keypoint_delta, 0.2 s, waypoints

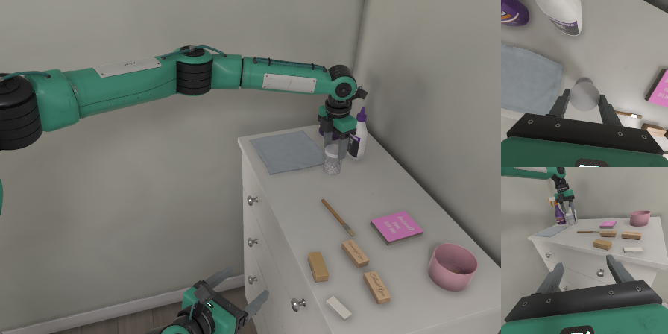R -13 683 504, 61 22 76, 78 0 -63, 84. L 238 657 944, 6 100 2, 45 0 -89, 55. Camera 1715, 0 61 79, 100 0 0

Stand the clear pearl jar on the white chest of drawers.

L504521507496500510505500493
